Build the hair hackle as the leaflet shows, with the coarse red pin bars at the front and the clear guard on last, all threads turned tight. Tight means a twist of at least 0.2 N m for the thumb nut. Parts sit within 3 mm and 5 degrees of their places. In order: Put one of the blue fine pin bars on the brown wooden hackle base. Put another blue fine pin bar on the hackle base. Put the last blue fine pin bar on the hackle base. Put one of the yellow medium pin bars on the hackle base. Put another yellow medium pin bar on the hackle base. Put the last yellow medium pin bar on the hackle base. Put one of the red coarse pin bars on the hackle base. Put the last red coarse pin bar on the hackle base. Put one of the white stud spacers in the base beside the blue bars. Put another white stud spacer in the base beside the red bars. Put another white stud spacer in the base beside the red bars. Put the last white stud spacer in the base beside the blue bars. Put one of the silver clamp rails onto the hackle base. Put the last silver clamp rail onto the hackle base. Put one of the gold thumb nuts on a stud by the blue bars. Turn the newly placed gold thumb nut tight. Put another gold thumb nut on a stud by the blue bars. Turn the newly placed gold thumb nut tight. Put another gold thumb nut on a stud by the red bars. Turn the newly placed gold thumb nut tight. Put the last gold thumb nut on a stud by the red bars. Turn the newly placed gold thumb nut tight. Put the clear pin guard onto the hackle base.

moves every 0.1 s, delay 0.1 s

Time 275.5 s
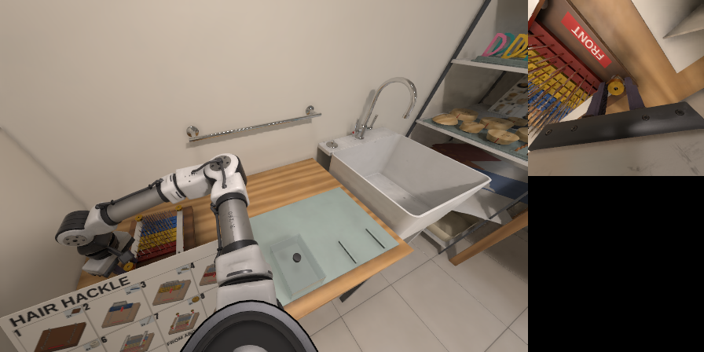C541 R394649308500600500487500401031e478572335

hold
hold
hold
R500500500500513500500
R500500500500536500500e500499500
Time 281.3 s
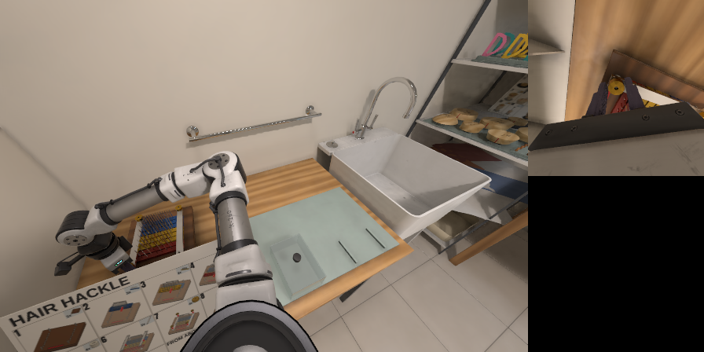C541 R394649308500600500412500547031e478570335

R500500500500439500500
R500500500501439501500e500501500
R500500500500439501500
R500501500500439500500e500499500
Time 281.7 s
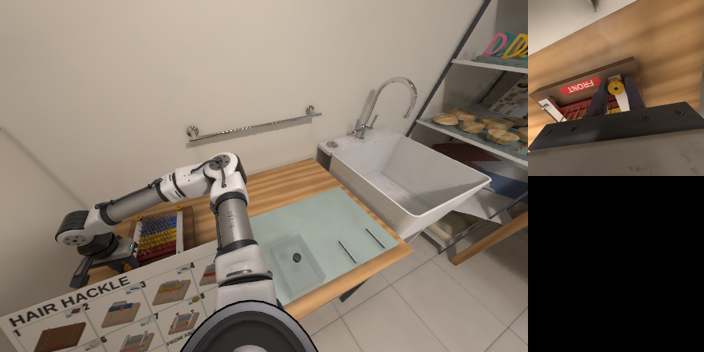C541 R394649308500600500406500465031e478571335

R500501500500439500500
R500500500501439500500e500500500
R500500500500443500500
R500500500500462500500
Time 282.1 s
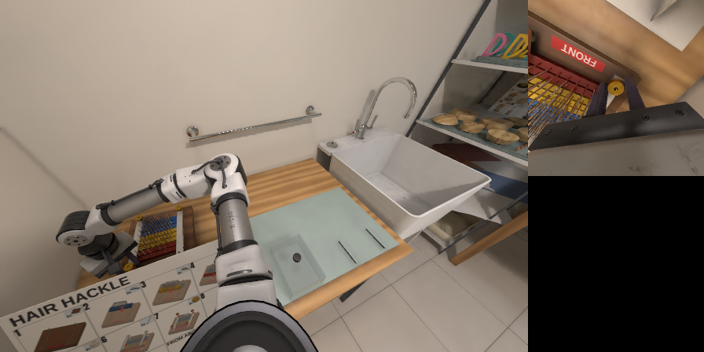C541 R394650308500600500464500407031e478572335

R500500500500484500500
hold
R500499500500500500500
R500500500e501495500
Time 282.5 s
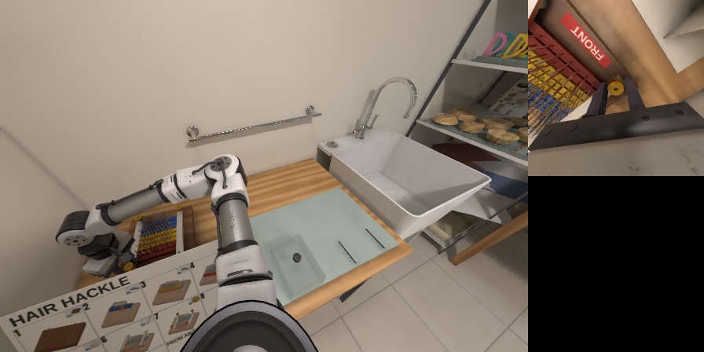C541 R394650308500600500487500401031e478573335

Re501496500
hold
hold
R500500500500500500469
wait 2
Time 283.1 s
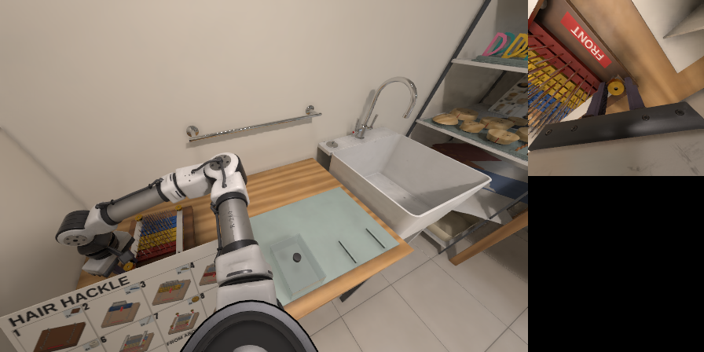C541 R394649308500600500487500401031e478571335

hold
hold
hold
R500500500500513500500
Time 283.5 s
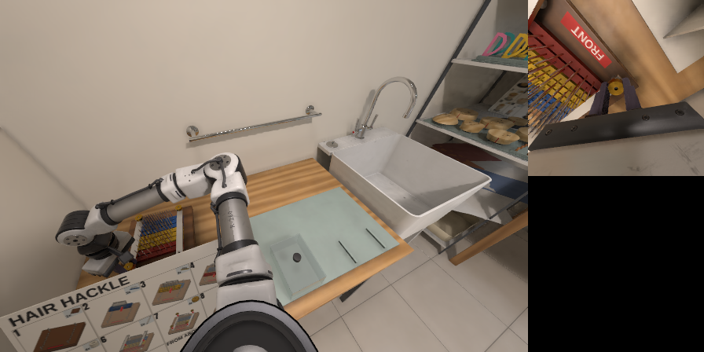C541 R394649308500600500487500401024e478571335

R500500500500536500500e500499500
R500500500500554500500
R500500500500561500500e500498500
R500500500499562500500e501496500
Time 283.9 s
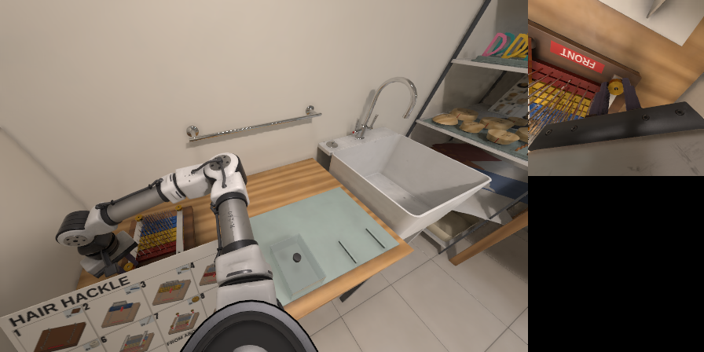C541 R394649308500600500439500421024e478572335

R500500500499562500500
R500500500499562500500e500500500
R500500500500562500500
R500500500500563500500e500498500
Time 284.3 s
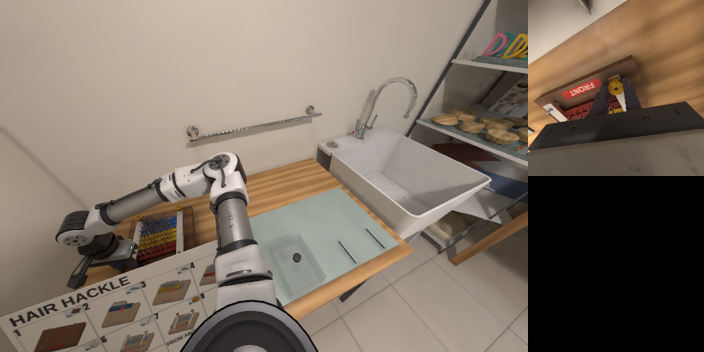C541 R394650308500600500400500494024e478571335

R500500500499563500500e501497500
R500500500499562500500
R500500500500562500500e501497500
R501500500500562500500e501496500
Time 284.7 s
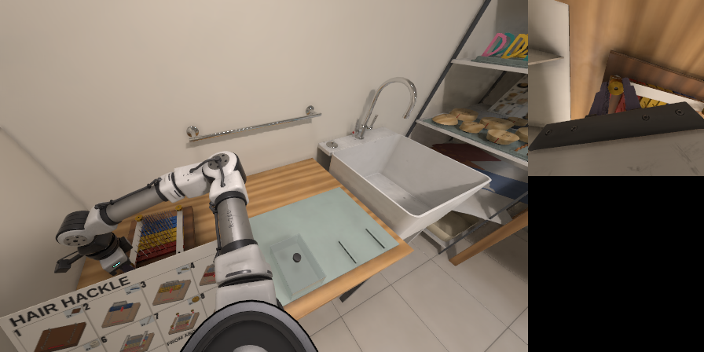C541 R394650308500600500430500572024e478570335

R501500500500562500500e501496500
R501500500500562500500e501496500
R501500500500563500500
R501500499499563500500e499495499
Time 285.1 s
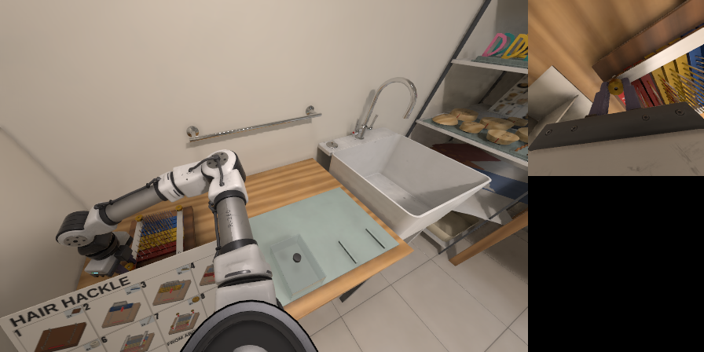C541 R394650308500600500509500600024e477569334

R501500499499562500500
R501500499499556500500
R501500499499546500500e501497500
R501500499499537500500
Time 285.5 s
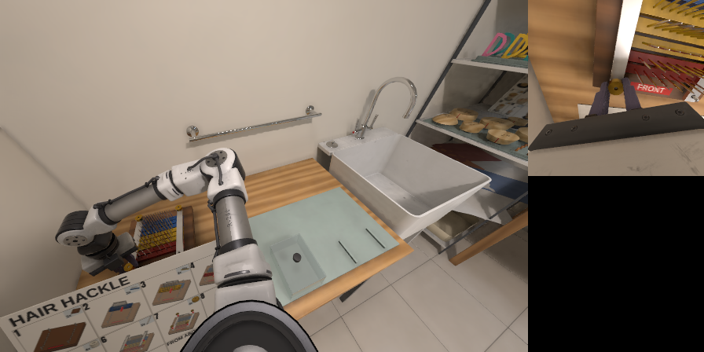C541 R394650308500600500578500562024e477568334

R500500499500534500500
R500500499500533500500
R500500499500533500500e501497500
R500500499499527500500
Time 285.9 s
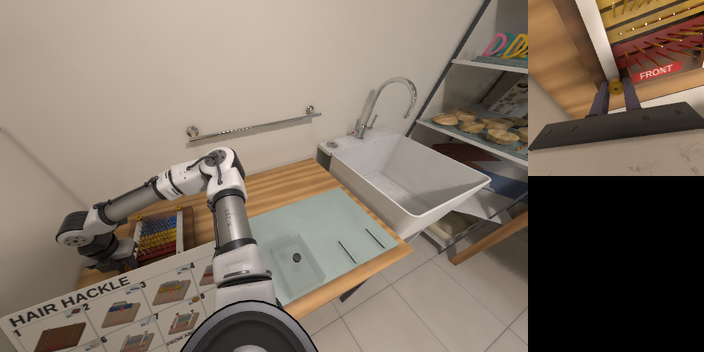C541 R394650308500600500599500516024e477567334

R500500499499516500500
hold
hold
R500500500500502500510
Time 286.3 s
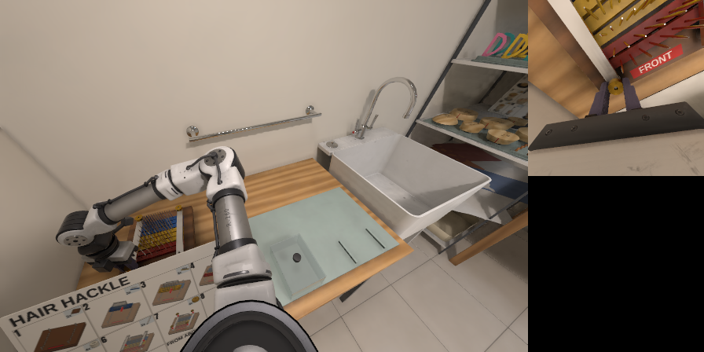C541 R394650308500600500600500504024e477566334

R500500500500501500507
hold
hold
R500499500
R500493500500501500500
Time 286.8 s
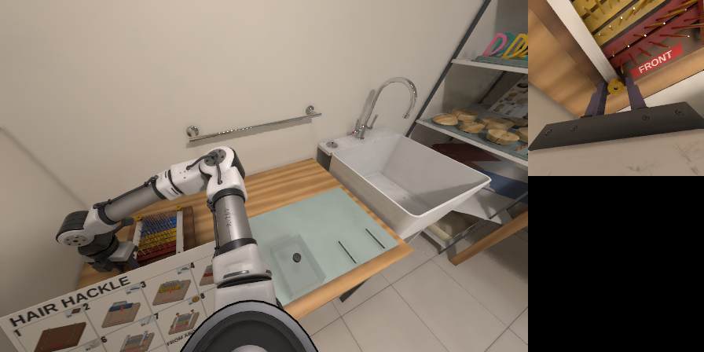C541 R394650308500600500600500503034e477566334

R500485500
R500474500e503483498
R502467501500499500500
R507471509501496500500
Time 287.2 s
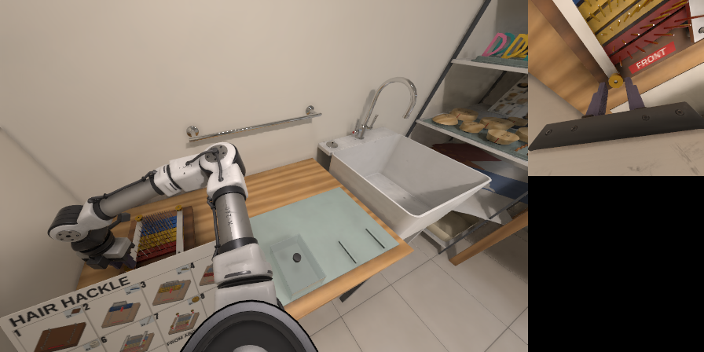C541 R394641308500600500600500503031e478561333

R514482519501491500509
R525491533502484500500
R535494543503477500500e544496505
R544496547504473501500e554496503
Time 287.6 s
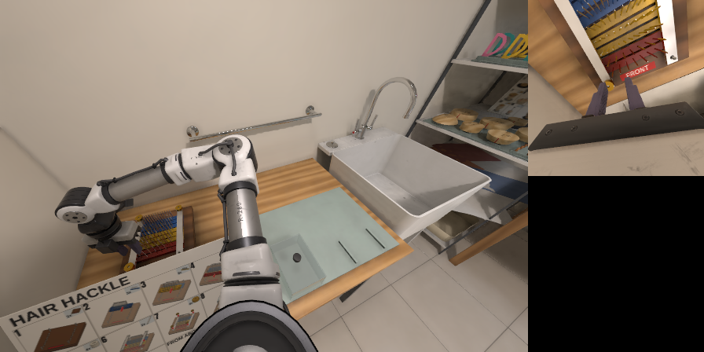C541 R401635318499600502598500518037e486559334

R549497546504470501500e559497500
R552499542504469502500e563500496
R554500537504468502500e564501492
R555500529504468503500e565504487
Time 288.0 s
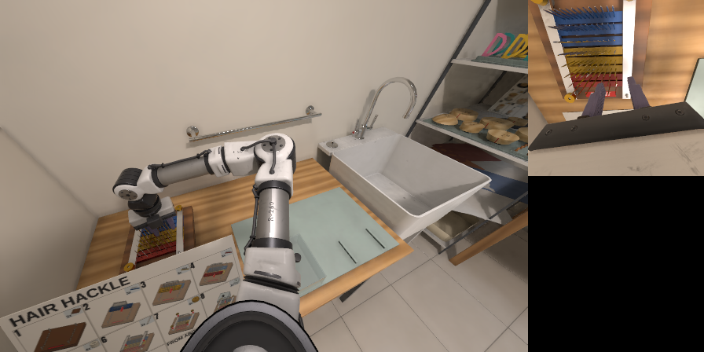C541 R421634335495600506583501556040e509558335

R556500522504468503500e565505482
R558500515503468503500e566507476
R559500509503467503500e566508470
R560500502502467503500e565509464
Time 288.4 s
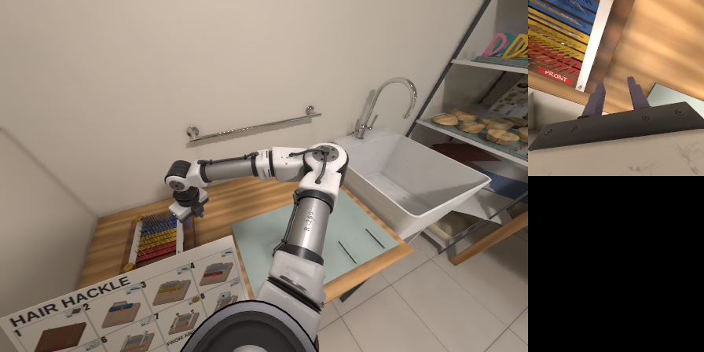C541 R443634343487599507550500586040e535560328

R561501495502468503500e561512459
R562502487501468504500e559513452
R563504481500468504500
R561508476500470504500
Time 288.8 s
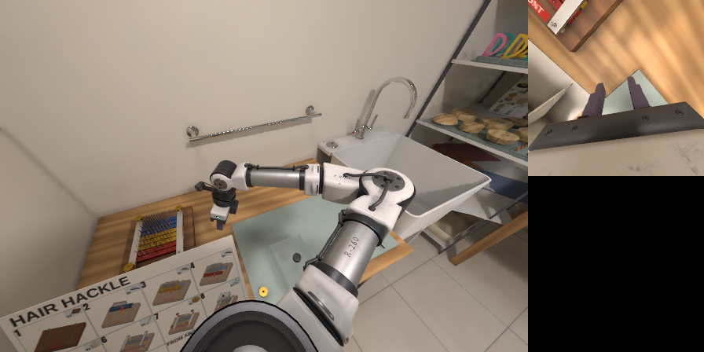C541 R468635340480598502508500600040e561565311

R558511473500472503500
R549514474499476502500e532515450
R538515477499482502500e522510459
R523515485499489501500
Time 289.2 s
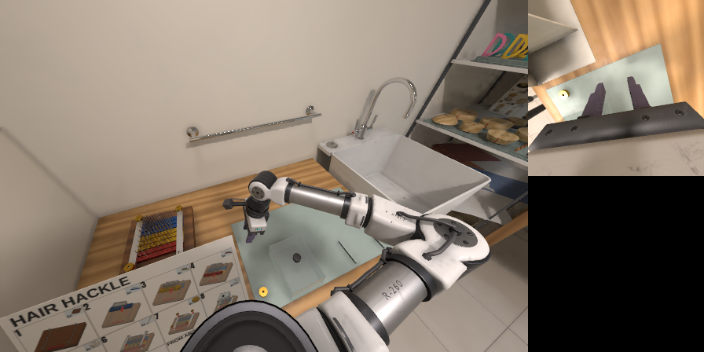C541 R489639330476597493472499596040e579573289

R512513492499494500500
R505508497
R502503499
hold
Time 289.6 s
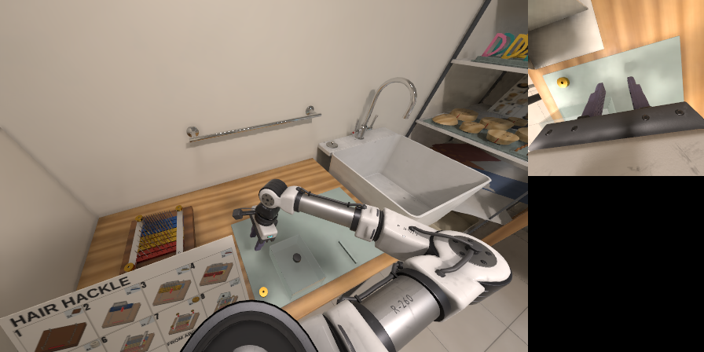C541 R494644327475596491465500594040e583575282

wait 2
R500498500
R500491500e500490500
R500482500e500482500
R500475500e500476500
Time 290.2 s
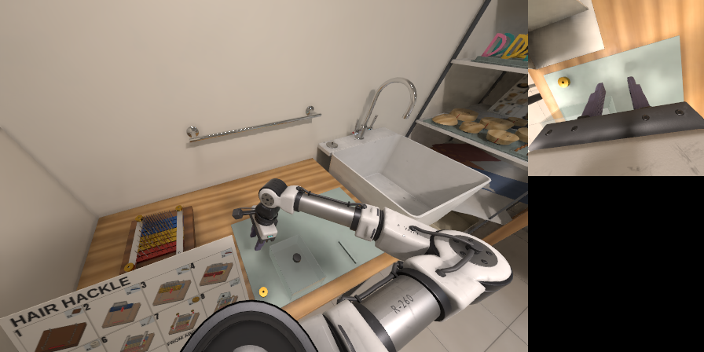C541 R494643327476597490465500594040e582575282

R500473500e500475500
R500474500e500474500
R500479500e500476500
R500487500e499485501
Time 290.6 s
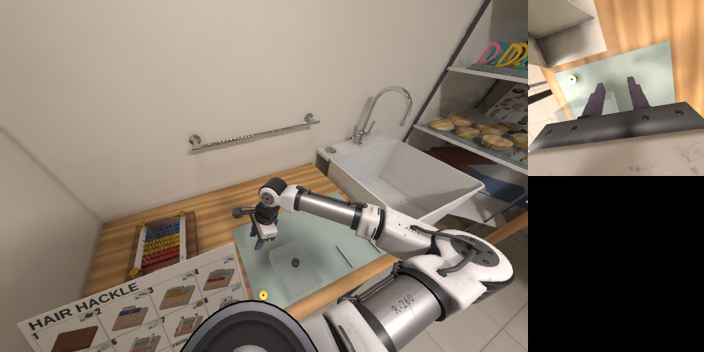C541 R494642327476597491465500594040e582574282

Re500494500
Re500500500
hold
hold
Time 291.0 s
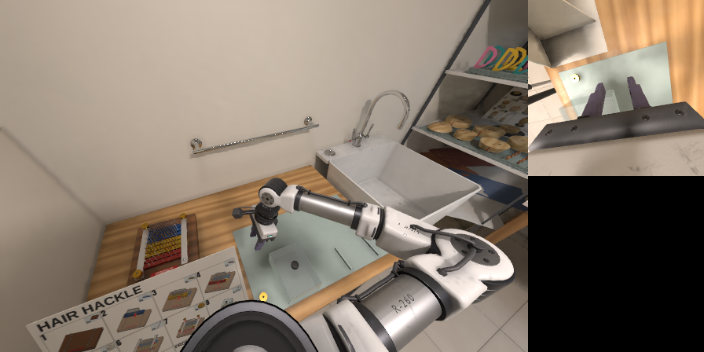C541 R494643327476597490465500594040e582574282

hold
B499500500
B491497500
B477492500
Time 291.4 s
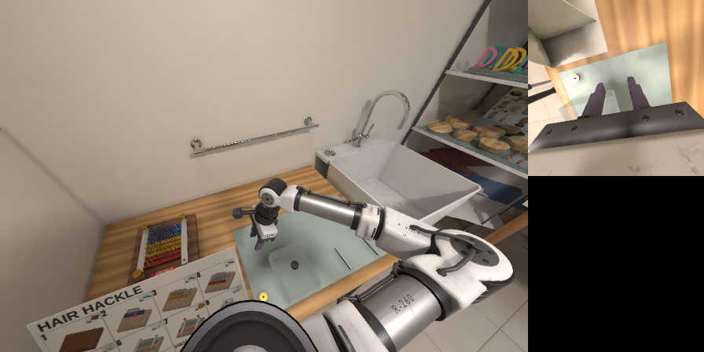C541 R494643327476597490465500594040e582574282

B462486500
B451483500
B447482499
B451483499
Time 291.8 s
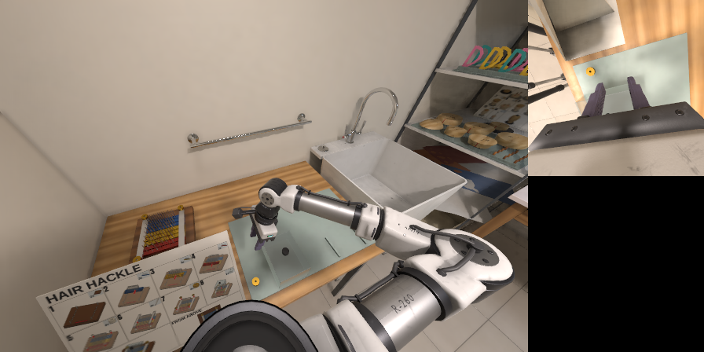C541 R494643327476597490465500594040e581574285

B462486500
B478492500
hold
hold
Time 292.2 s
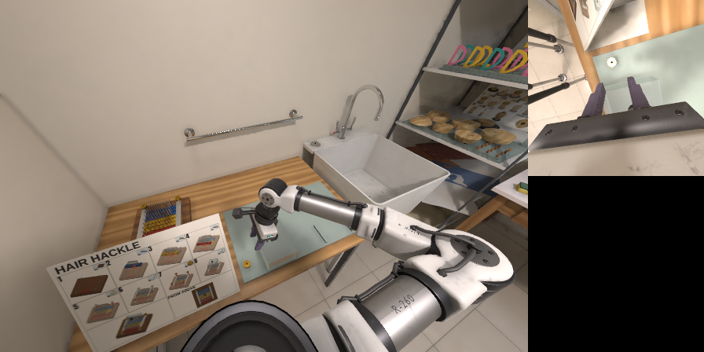C541 R494643327476597491465500594040e582574282

hold
R500500500
hold
hold
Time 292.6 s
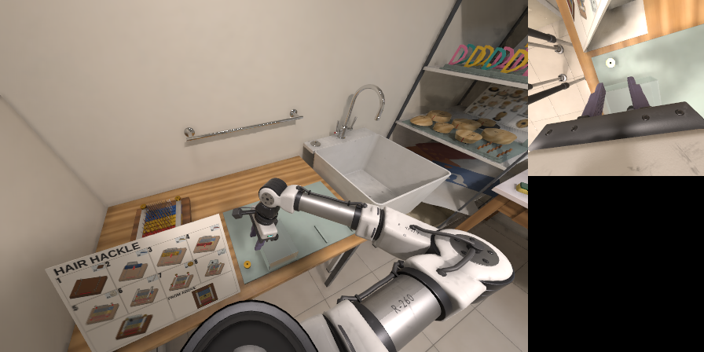C541 R494643327476597491465500594040e582574282

hold
R496501497500501500500
R492504493500502500500
R487513489500504500500
